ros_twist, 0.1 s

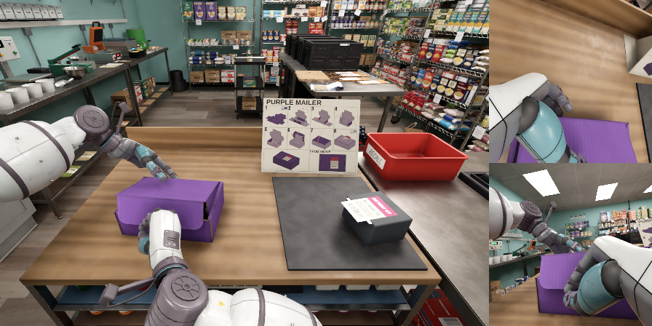R 640 244 66, 52 64 -56, 82 -20 54, 0, tips 20 50 152, 25 66 155, 9 55 82. L 822 233 95, -45 -75 -49, -75 2 66, 84, tips 21 -6 153, 30 -110 155, 5 -111 154. Base. Head 0 31. Camera 227 0 513, 85 0 -52, 0 -100 0

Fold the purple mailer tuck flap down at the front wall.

right_twist: {linear: {x: 0.031, y: -0.002, z: 0.097}, angular: {x: 0.00, y: 0.00, z: 0.00}}
right_gripper: {position: 0.000}
right_thumb: {thumb_x: 0.000, thumb_y: 0.000, thumb_z: 0.000}
right_index: {index_x: 0.009, index_y: 0.008, index_z: 0.004}
right_middle: {middle_x: 0.000, middle_y: 0.000, middle_z: 0.000}
left_twist: {linear: {x: -0.003, y: 0.001, z: 0.000}, angular: {x: 0.00, y: 0.00, z: 0.00}}
left_gripper: {position: 0.080}
left_thumb: {thumb_x: 0.000, thumb_y: 0.000, thumb_z: 0.000}
left_index: {index_x: 0.000, index_y: 0.000, index_z: 0.000}
left_middle: {middle_x: 0.000, middle_y: 0.000, middle_z: 0.000}
cmd_vel: {linear: {x: 0.000, y: 0.000}, angular: {z: 0.00}}
head: {pan: 0.00, tilt: 0.00}
